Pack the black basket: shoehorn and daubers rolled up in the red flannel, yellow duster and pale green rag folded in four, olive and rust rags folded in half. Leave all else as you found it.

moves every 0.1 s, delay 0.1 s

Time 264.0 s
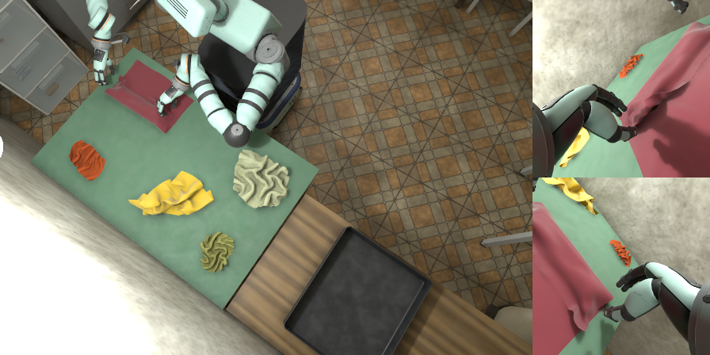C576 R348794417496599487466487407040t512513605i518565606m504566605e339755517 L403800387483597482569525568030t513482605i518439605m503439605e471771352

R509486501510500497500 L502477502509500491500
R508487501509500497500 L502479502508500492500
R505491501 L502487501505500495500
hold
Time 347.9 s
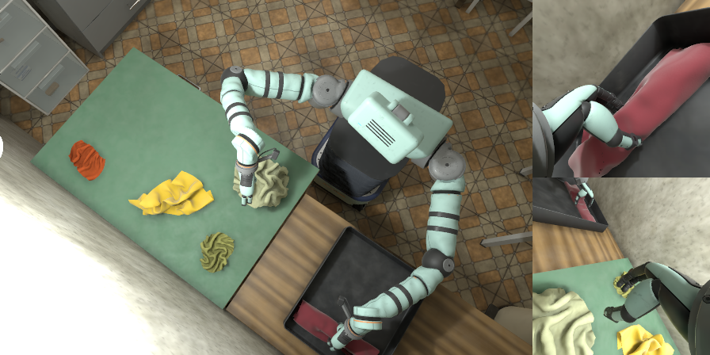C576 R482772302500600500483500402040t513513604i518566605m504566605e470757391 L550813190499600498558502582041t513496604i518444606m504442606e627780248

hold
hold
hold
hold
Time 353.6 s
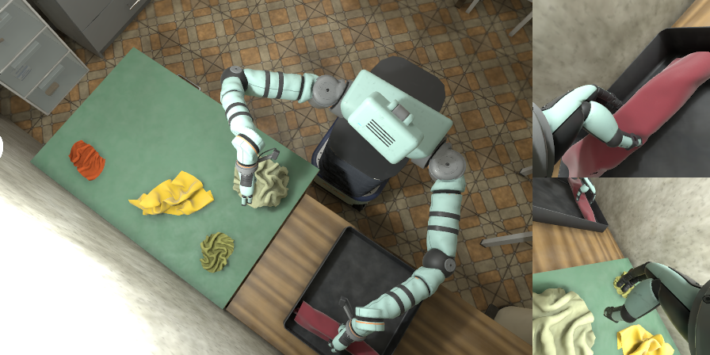C576 R482772302500600500483500402040t513513604i518566605m504566605e470757391 L550808190499600498557502582040t513496604i518444606m504443606e627778247

hold
hold
hold
L502492502
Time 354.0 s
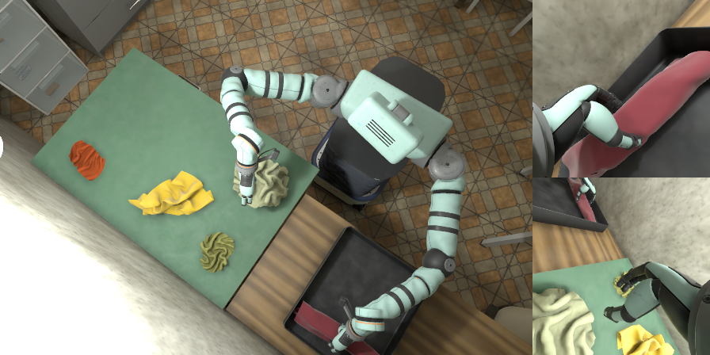C576 R482772302500600500483500402040t513513604i518566605m504566605e470757391 L550808190499600498558502582040t513496604i518444606m504443606e627778247

L502486502
L502480503
L502475503
L502471504
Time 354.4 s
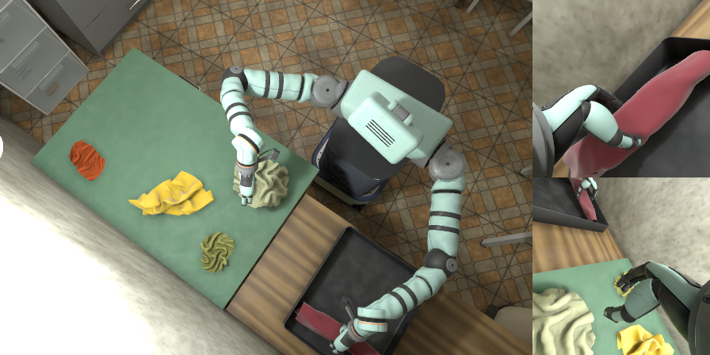C576 R482772302500600500483500402040t513513604i518566605m504566605e470757391 L550800191499600498557502582040t513496604i518444606m504443606e627774247

L503471507501500500500
L503472511
L504474514
L504477518
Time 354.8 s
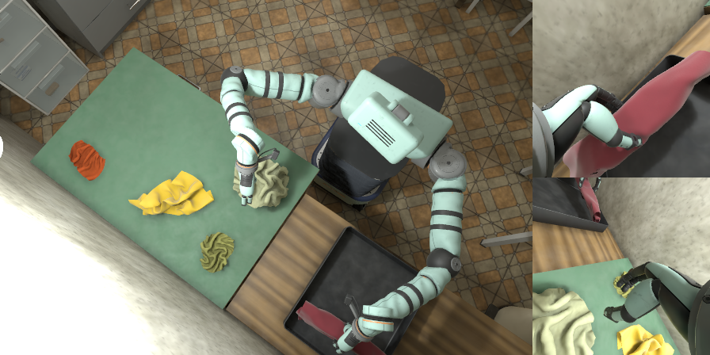C576 R482772302500600500483500402040t513513604i518566605m504566605e470757391 L551789195499600498557502582040t513496604i518444606m504443606e628769247

L503480522501500499500
L502484525
L500487527e504492500
L498491528501500500500
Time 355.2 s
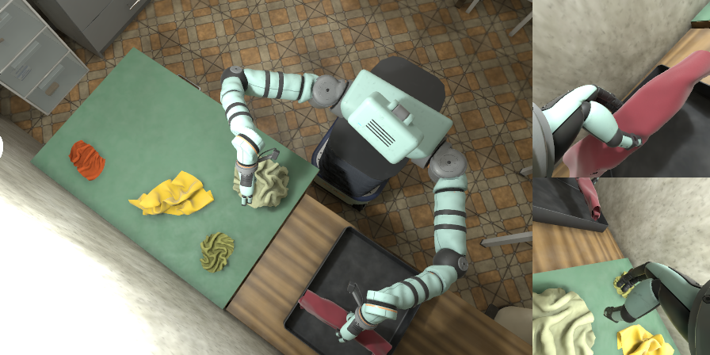C576 R482772302500600500483500402040t513513604i518566605m504566605e470757391 L551782205500600499557501582040t513496604i518444606m504443606e631766247

L496494528
L494496528
L493497529
L493498528
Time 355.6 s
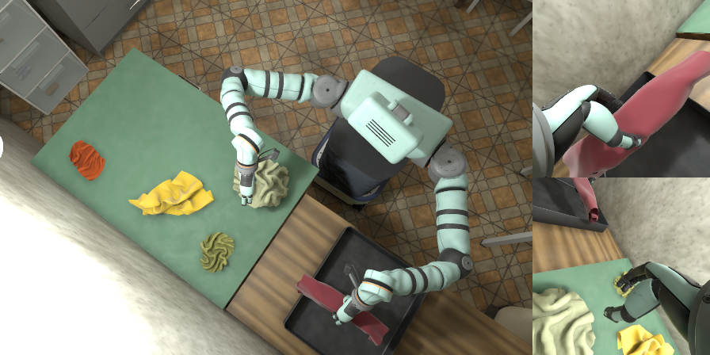C576 R482772302500600500483500402040t513513604i518566605m504566605e470757391 L549781217500600499557501582040t513496604i518444606m504443606e632764247

L494498528
L494497528
L493497528
L493498528
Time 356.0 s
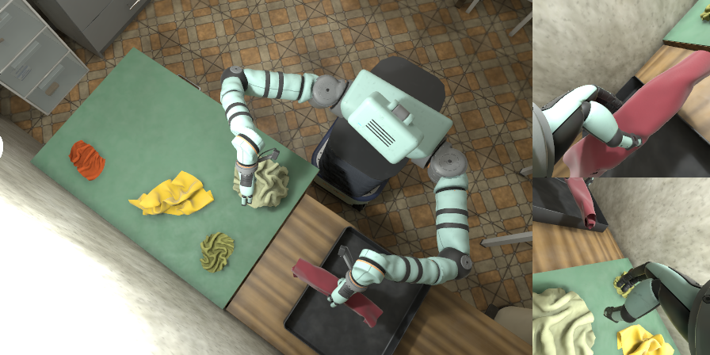C576 R482772302500600500483500402040t513513604i518566605m504566605e470757391 L545781229500600499557501582040t513496604i518444606m504443606e630762247

L493497528
L493498528
L493498528
L493498528
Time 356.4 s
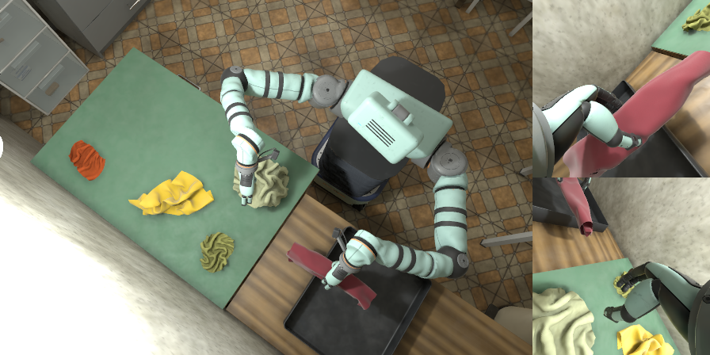C576 R482772302500600500483500402040t513513604i518566605m504566605e470757391 L542781241500600499557501582040t513496604i518444606m504443606e626759248

L493497528
L494497528
L494497528
L494497528
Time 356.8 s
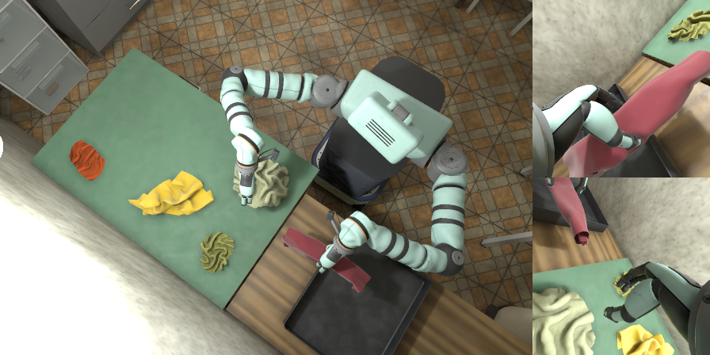C576 R482772302500600500483500402040t513513604i518566605m504566605e470757391 L538780254500600499557501582040t513496604i518444606m504443606e621755250

L493497527
L494498526
L495498524
L496498519
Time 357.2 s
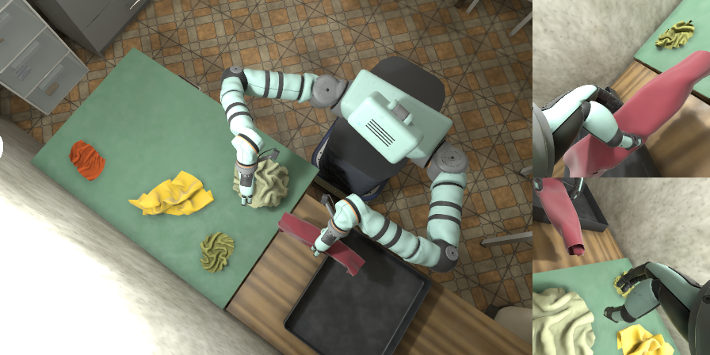C576 R482772302500600500483500402040t513513604i518566605m504566605e470757391 L535780265500600499557501582040t513496604i518444606m504443606e615751253

L497497515
L499498509
hold
hold
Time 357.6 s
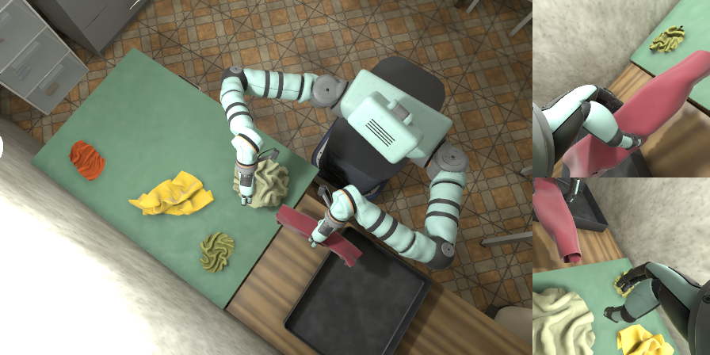C576 R482773302500600500483500402040t513513604i518566605m504566605e470757391 L534780269500600499557500582040t513496604i518444606m504443606e613750254

hold
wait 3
B500497500
B500491500
B500485500
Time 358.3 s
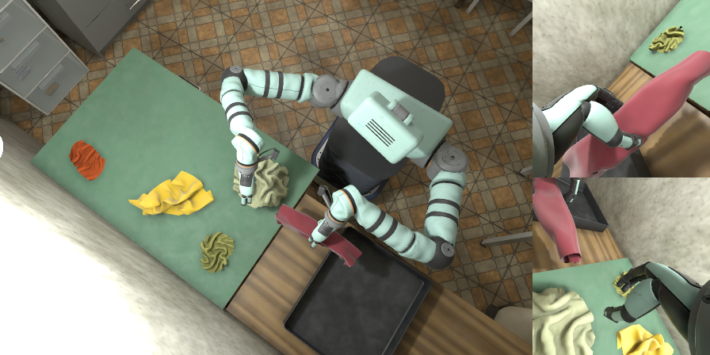C576 R481772302500600500483500402040t513513604i518566605m504566605e469757392 L533780269500600500557500582040t513496604i518444606m504443606e612750255

B499479500
B499473500
B499467500
B499461500
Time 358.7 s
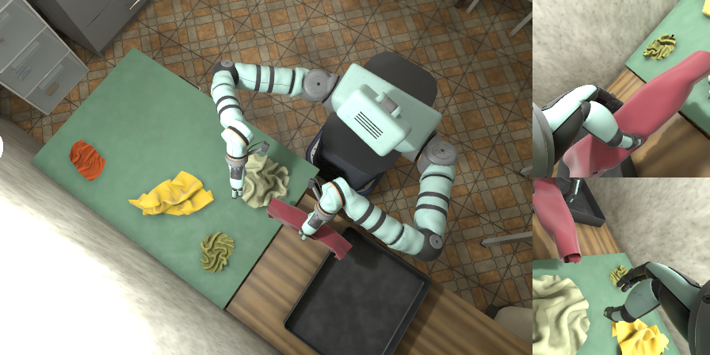C576 R472772309500600500483500402040t513513604i518566605m504566605e460757399 L524780277500600500557500582040t513496604i518444606m504443606e602750262

B499456500
B499451500
B499447499
B499443499
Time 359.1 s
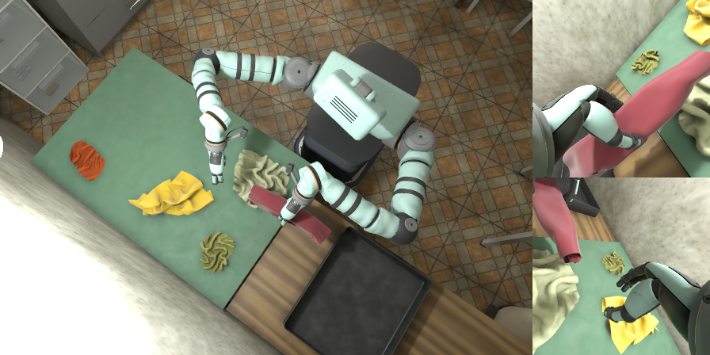C576 R454772322500600500482500402040t513513604i518566605m504566605e442757412 L506780289500600500557500582040t513496604i518444606m504443606e585750275

B499439500
B498436500
B498434500
B499431500
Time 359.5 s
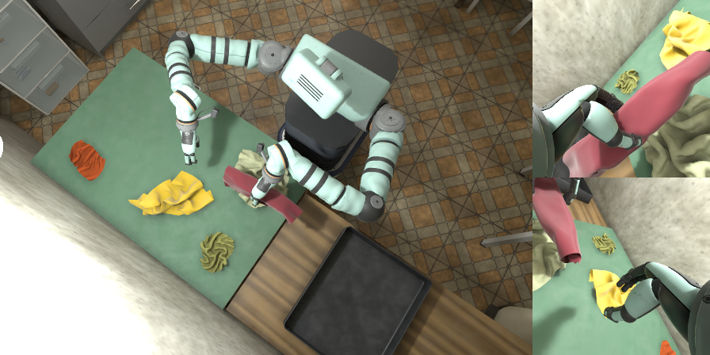C576 R431772339500600500482500402040t513513604i518566605m504566605e420757429 L483780306500600500557500582040t513496604i518444606m504443606e563750291

B499429499
B498429499
B498428500
B498428500
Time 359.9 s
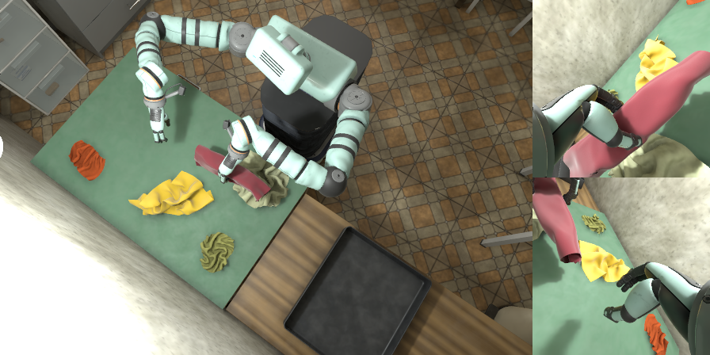C576 R406773358500600500482500402040t513513604i518566605m504566605e394757448 L458780325500600500558500582040t513496604i518444606m504443606e537750310

B498429500
B499430500
B499431500
B498433499
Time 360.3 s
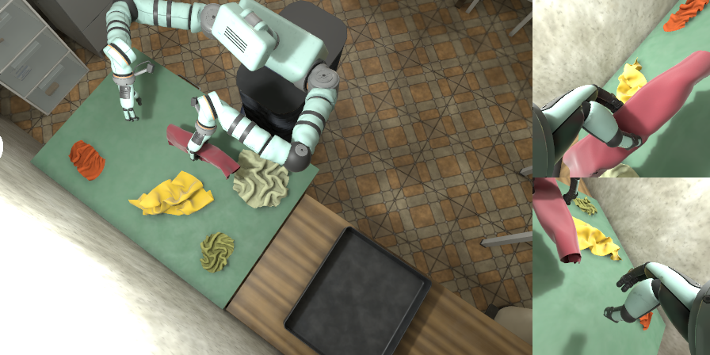C576 R381773376500600500482500402040t513513604i518566605m504566605e369757466 L432780343500600500558500582040t513496604i518444606m504443606e512750329

B498436499
B499439500
B499444500
B499448500
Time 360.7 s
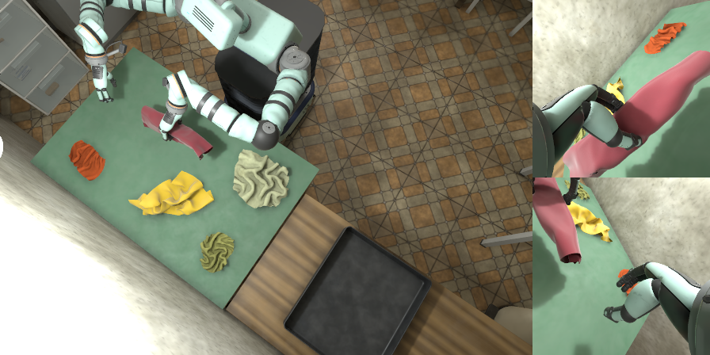C576 R359773393500600500482500402040t513513604i518566605m504566605e347757482 L410780360500600499558500582040t513496604i518444606m504443606e490750345

B499452500
B499456500
B499462500
B499468500
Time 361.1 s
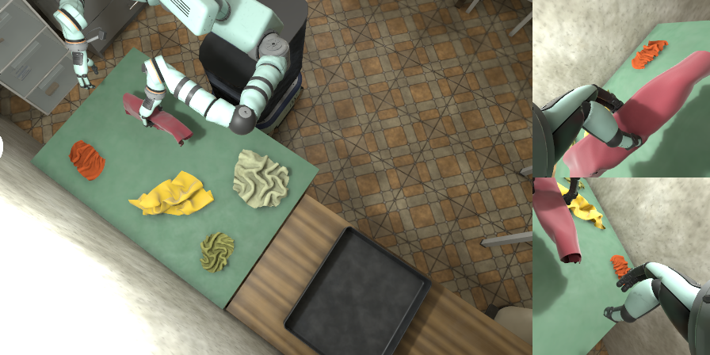C576 R343773405500600500482500402040t513513604i518566605m504566605e332757494 L395780372500600499558500582040t513496604i518444606m504443606e474750356

B499474500
B499479500
B500486500
B500492500
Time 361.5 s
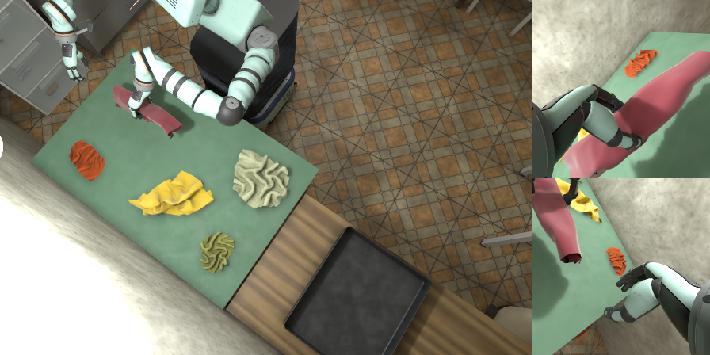C576 R335773410500600500482500402040t513513604i518566605m504566605e324757500 L387780377500600499558500582040t513496604i518444606m504443606e467750362

hold
hold
hold
hold
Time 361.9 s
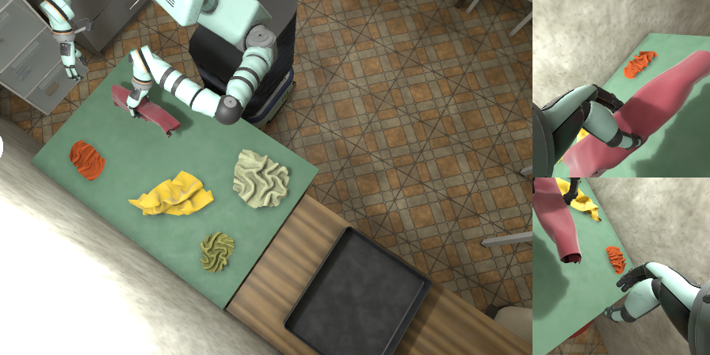C576 R335772410500600500482500402040t513513604i518566605m504566605e324757500 L387780377500600500558500582040t513496604i518444606m504443606e466750363

hold
hold
hold
hold
L501505500
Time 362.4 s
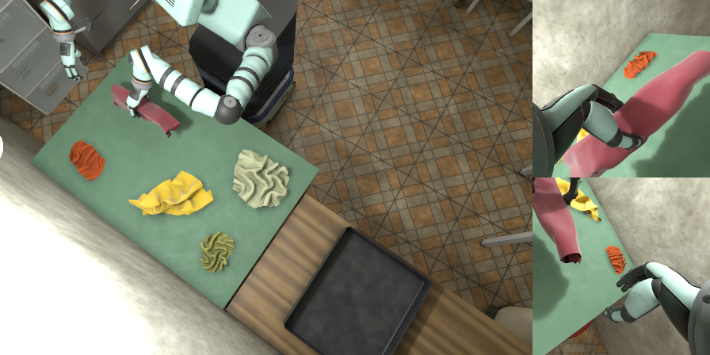C576 R335772411500600500482500402040t513513604i518566605m504566605e324757500 L387780378500600500558500582040t513496604i518444606m504443606e466750363

L501513499
L501517499
L500518499
L500518499
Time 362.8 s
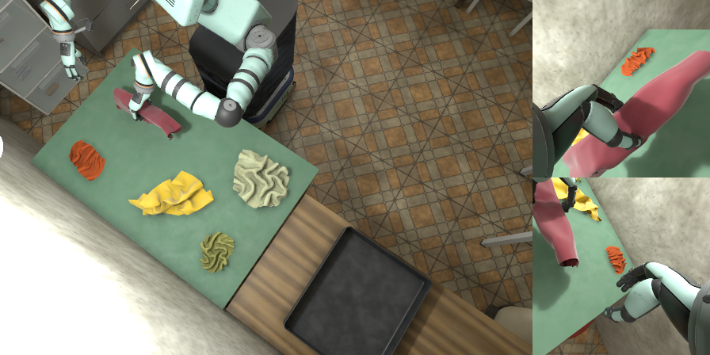C576 R335773410500600500482500402040t513513604i518566605m504566605e324757500 L386788377500600500558500582040t513496604i518444606m504443605e466754361

L501518499
L502518500
L502518502
L503518503
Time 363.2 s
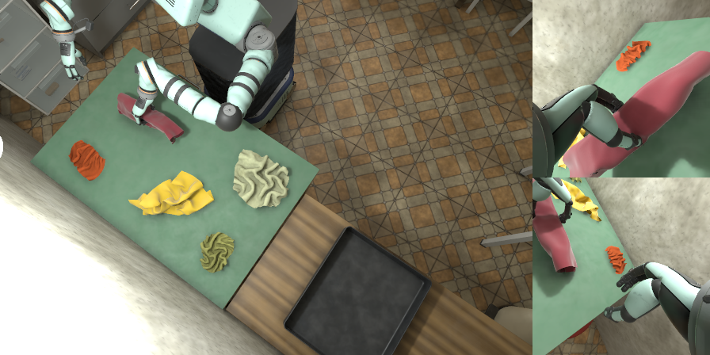C576 R335772411500600500482500402040t513513604i518566605m504566605e324757500 L386797377500600500558500582040t513496604i518444606m504443606e466760360

L505517505
L507515508
L508513510
L509511512501500500500e500510499
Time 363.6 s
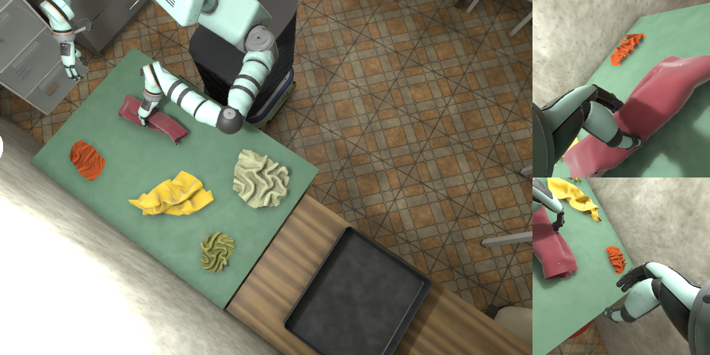C576 R335772411500600500482500402040t513513604i518566605m504566605e324757500 L389804380500600499558501582040t513496604i518444606m504443606e466763360

L511509514e500508499
L511507515e499504500
L511504514e499501501
L510502513
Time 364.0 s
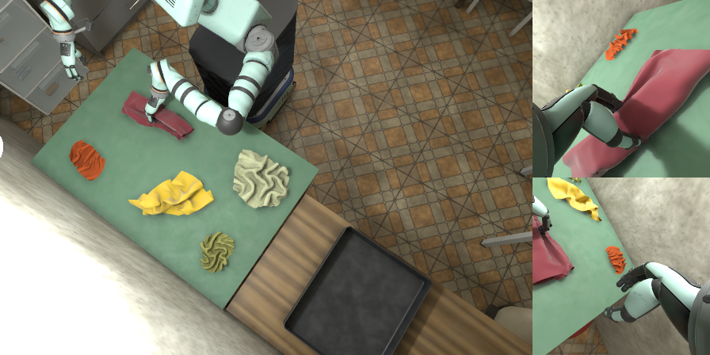C576 R335772410500600500482500402040t513513604i518566605m504566605e324757500 L393808386500600500558500582040t513496604i518444606m504443606e466764360

L508501510
L505500505
hold
hold
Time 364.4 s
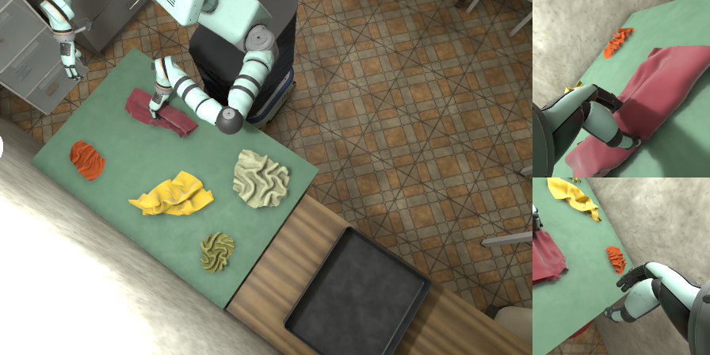C576 R335773410500600500482500402040t513513604i518566605m504566605e324757500 L395809388500600500558500582040t513496604i518444606m504443606e466763360

hold
Lt500483499
L500499499t500488500i500502499m500499499
Lt500499501i500487501m499487501
L500499499t500506501i500477500m500481501
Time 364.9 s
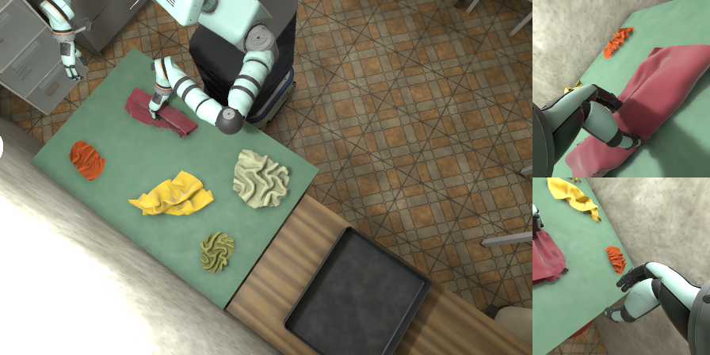C576 R335772411500600500482500402040t513513604i518566605m504566605e324757500 L394809388500600500558500582043t513495605i518440606m504439606e466764360

L500498499t500509500i500477499m500478499
L500498498t500508499m500486498
L500498498t500503499i500495499m500493499
L500499499
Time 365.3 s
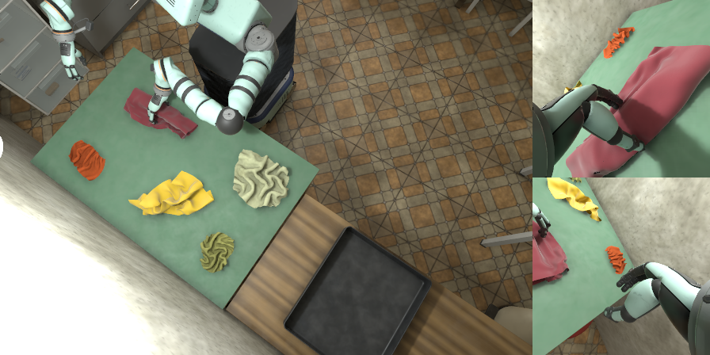C576 R335772411500600500482500402040t513513604i518566605m504566605e324757500 L394809387500600500558500582072t513503605i518418605m504419605e466764360

hold
hold
hold
L501493500
L501488500
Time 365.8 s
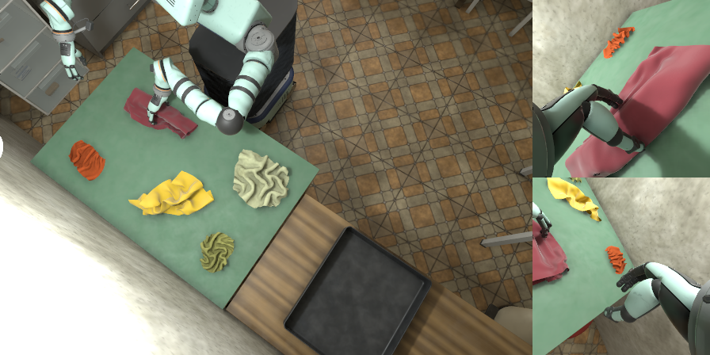C576 R335772411500600500482500402040t513513604i518566605m504566605e324757500 L394809387500600500558500582072t513503604i518418605m504418605e466764360

L501484501
L501481501
L501480500
L501482500
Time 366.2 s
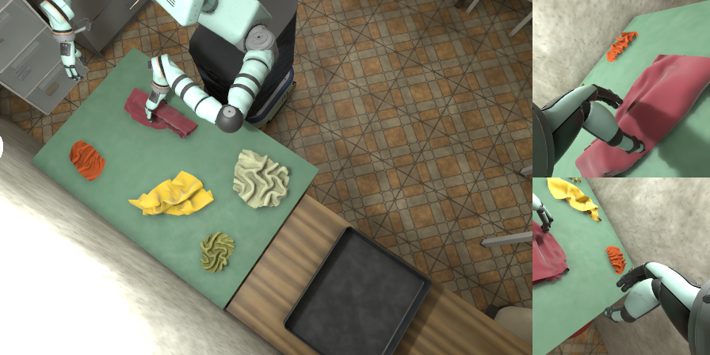C576 R335772411500600500482500402040t513513604i518566605m504566605e324757500 L393802387500600500558500582072t513503604i518418605m504418605e467758360

L501488501
hold
hold
hold
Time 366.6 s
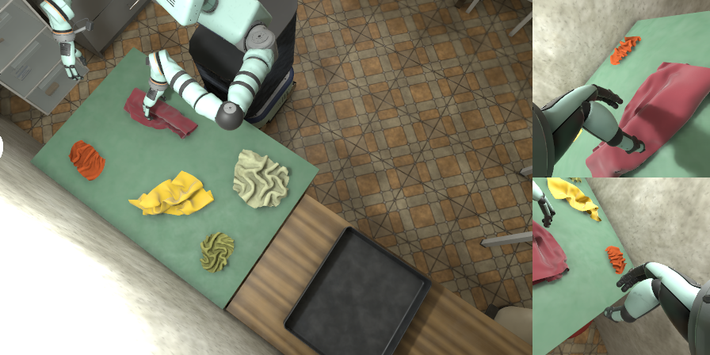C576 R335773411500600500482500402040t513513604i518566605m504566605e324757500 L393799387500600500558500582072t513503604i518418605m504418605e467756361

hold
R507502497500494500500 L505497496500507500500t500496500i500503500m500503500
R512507493500488500500 L508496492499514500500t500491500i500509500m500508500
R514509491500487500500 L510496490499516500500t500487500i500512500m500512500e522526489
R513508492500487500500 L510495490500517500500t500488500i500512500m500512500e522525491
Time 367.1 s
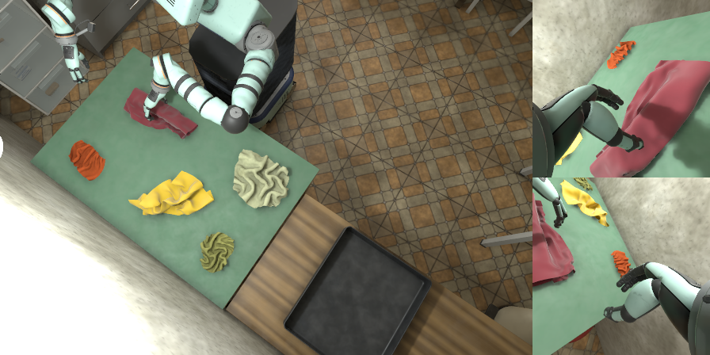C576 R339776408500600500496500400040t513513604i518566605m504566605e323759498 L396798384500600500571500571057t513496604i518426605m504425605e473762358

R513508492500486500500 L509495491500517500500t500497500i500502500m500501500
R513508493500486500500 L509495492500517500500t500493500i500504500m500502500
R513508493500486500500 L509495491500517500500t500497500m500504500
R513508492500487500500 L509496491500517500500m500503500
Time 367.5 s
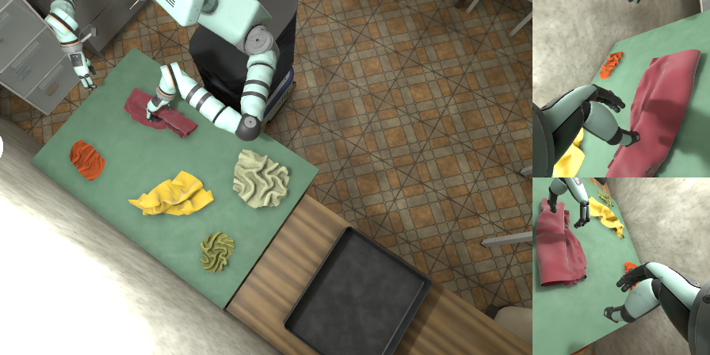C576 R344780404500600500517500402040t513513604i518566605m504566605e323763493 L399796380500600499587500550043t513488605i518433605m504431605e483769355

R513509492500487500500 L508497492500517500500m500502500
R513509492500486500500 L508497492500517500500t500498500i500502500m500501500
R512509493499486500500 L508497492500517500500t500492499i500505499m500503499
R512509493499487500500 L508497492501517500500t499500500i500501500m500501500
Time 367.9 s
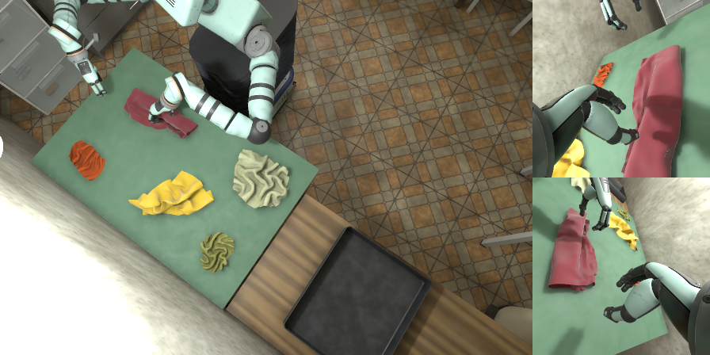C576 R349785401500600500538500407040t513513604i518566605m504566605e323768488 L403795376500600500597500526038t513485604i518436605m504434605e490774355

R512509493500487500500 L508498493500517500500t500502500i500499500
R511509493500487500500 L508499493500517500500
R510509494500488500500 L507500493500517500500
R510509494500489500500 L507501492500516500500
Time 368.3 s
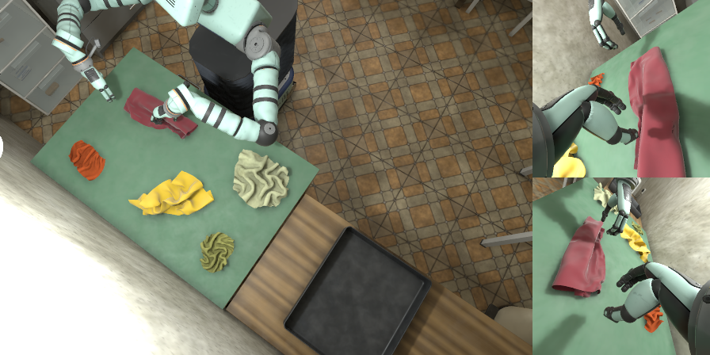C576 R354789397500600500555500416040t513513604i518566605m504566605e324772482 L406795373500600500600500500039t513486604i518435605m504434605e495778355

R510510494500490500500 L508502493500516500500
R510510494500490500500 L507503494500517500500
R510510495500490500500 L506504494500517500500
R509510495500489500500 L506505495500517500500
